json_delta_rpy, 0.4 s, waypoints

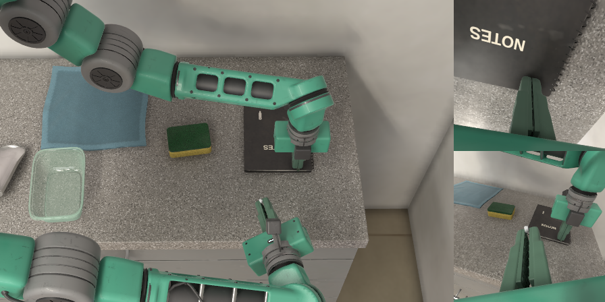R 479 -25 157, -20 95 -24, 88 28 37, 4. L 567 138 7, -1 -3 -100, 100 -1 -1, 0. Camera 417 -595 1248, 0 53 -85, 100 0 -1

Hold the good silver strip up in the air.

{"right": {"position": {"x": -1.4, "y": -1.3, "z": -0.4}, "rotation": {"roll": -0.1, "pitch": 0.1, "yaw": 0.0}, "grip": 0.00}, "left": {"position": {"x": -6.6, "y": -9.1, "z": -10.9}, "rotation": {"roll": -0.4, "pitch": 0.7, "yaw": 0.0}}}
